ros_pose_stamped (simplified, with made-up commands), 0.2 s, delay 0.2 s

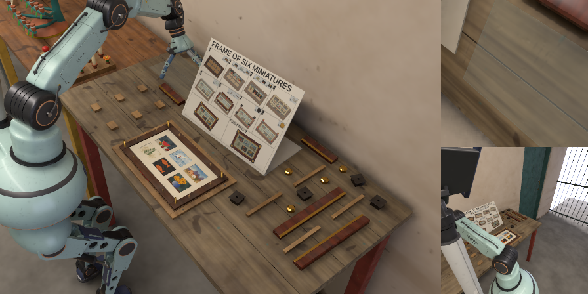R 592 96 45, 0 -44 -90, 1 90 -44, 142, tips 0 -109 127, 96 55 128, -95 55 129. Base. Camera -273 -1152 1075, 46 56 -69, 78 -63 1
pose: {position: {x: 0.5920, y: 0.0965, z: 0.0452}, orientation: {x: -0.006, y: -0.974, z: 0.229, w: 0.001}}
gripper: {position: 0.1421}
thumb: {thumb_x: 0.0000, thumb_y: -0.1086, thumb_z: 0.1273}
index: {index_x: 0.0957, index_y: 0.0554, index_z: 0.1285}
middle: {middle_x: -0.0949, middle_y: 0.0545, middle_z: 0.1291}
base: {forward: 0.0000, left: 0.0000, turn_left: 0.000}

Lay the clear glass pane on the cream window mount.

pose: {position: {x: 0.5915, y: 0.0959, z: 0.0262}, orientation: {x: -0.006, y: -0.974, z: 0.228, w: 0.000}}
thumb: {thumb_x: 0.0000, thumb_y: -0.1093, thumb_z: 0.1266}
index: {index_x: 0.0959, index_y: 0.0555, index_z: 0.1282}
middle: {middle_x: -0.0959, middle_y: 0.0547, middle_z: 0.1283}
base: {forward: -0.0002, left: -0.0002, turn_left: 0.000}
